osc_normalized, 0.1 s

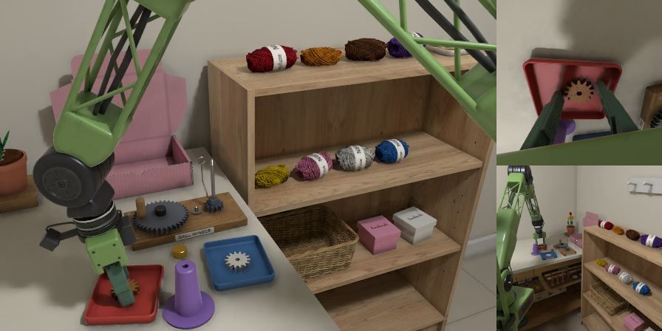R 809 110 12, -11 -11 -99, 67 -74 0, 55. Base. Camera 408 573 531, 32 -84 -45, -94 -35 -1

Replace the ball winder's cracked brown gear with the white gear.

[-0.002, -0.004, 0.055, 0.000, 0.000, 0.000, -0.06, 0.000, 0.000, 0.000]
